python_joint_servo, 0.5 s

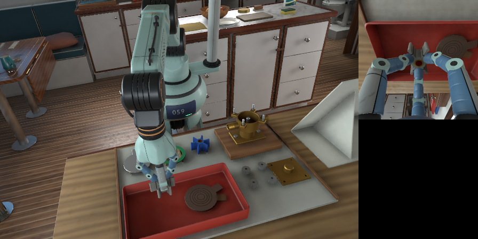R joints 17 46 51 3 74 -77, 613 -183 104, 0 1 -100, 51 86 1, 19, tips 0 -17 146, 16 9 146, -15 10 146. Torso joints 248. Base. Camera 1074 -208 593, -81 15 -56, 24 97 -8
arm.servo_j([0.291, 0.805, 0.898, 0.055, 1.288, -1.344])
arm.gripper.move(0.019)
arm.move_thumb(0.000, -0.017, 0.146)
arm.move_index(0.016, 0.009, 0.146)
arm.move_middle(-0.015, 0.010, 0.146)
torso.move(0.248)
base.move(0.000, 0.000, 0.000)

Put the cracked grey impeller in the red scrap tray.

arm.servo_j([0.286, 0.839, 0.951, 0.056, 1.201, -1.344])
arm.gripper.move(0.004)
arm.move_thumb(0.000, -0.007, 0.141)
arm.move_index(0.001, 0.001, 0.138)
arm.move_middle(-0.002, 0.003, 0.139)
